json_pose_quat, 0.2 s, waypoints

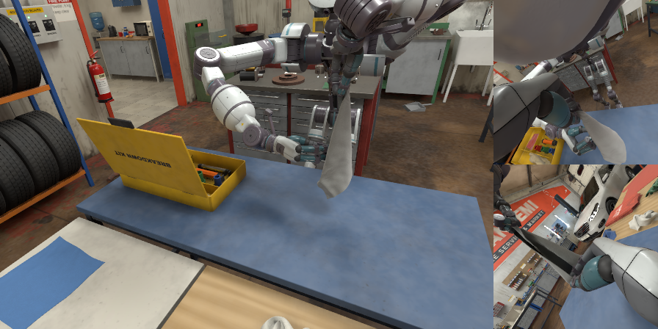R 714 124 214, -42 90 -8, 91 42 -1, 0, tips 21 51 154, 30 67 156, 6 62 155. L 743 164 423, -12 -7 -99, 90 42 -14, 0, tips 17 -51 154, 31 -61 155, 6 -64 154. Base. Camera 1564 294 668, -76 -41 -51, -44 89 -7
{"right": {"position": [0.714, 0.124, 0.214], "rotation": [0.573, -0.396, -0.619, -0.362], "gripper": 0.000, "thumb": [0.021, 0.051, 0.154], "index": [0.030, 0.067, 0.156], "middle": [0.006, 0.062, 0.155]}, "left": {"position": [0.743, 0.164, 0.423], "rotation": [0.033, -0.536, -0.842, 0.061], "gripper": 0.000, "thumb": [0.017, -0.051, 0.154], "index": [0.031, -0.061, 0.155], "middle": [0.006, -0.064, 0.154]}, "base": [0.000, 0.000, 0.000]}

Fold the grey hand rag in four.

{"right": {"thumb": [0.023, 0.073, 0.146], "index": [0.029, 0.052, 0.149], "middle": [0.007, 0.055, 0.151]}, "left": {"thumb": [0.023, -0.070, 0.147], "index": [0.029, -0.049, 0.149], "middle": [0.007, -0.058, 0.152]}}
